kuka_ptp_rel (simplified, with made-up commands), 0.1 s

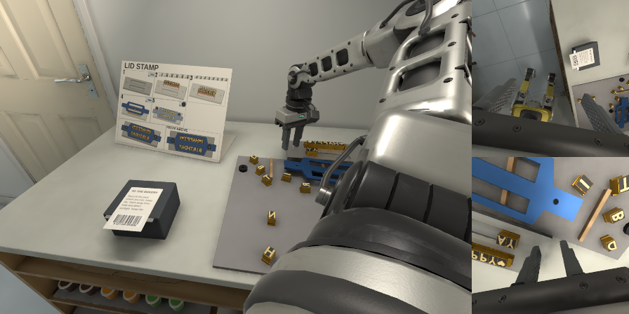R joints 3 115 -41 80 -55 62 -1, 279 -637 926, 0 0 -100, 47 88 0, 33. L joints 150 -12 -130 45 -16 106 -135, 402 -42 1276, 0 0 -100, 0 -100 0, 110. Torso joints 389. Base. Head -55 35. Camera 91 -72 1279, 47 -67 -58, -82 -58 0

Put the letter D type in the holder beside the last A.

R: PTP_REL {A1 -2.76, A2 1.02, A3 2.37, A4 1.37, A5 0.94, A6 -1.30, A7 10.71}
L: PTP_REL {A1 0.03, A2 0.02, A3 0.01, A4 0.05, A5 0.01, A6 -0.02, A7 0.01}
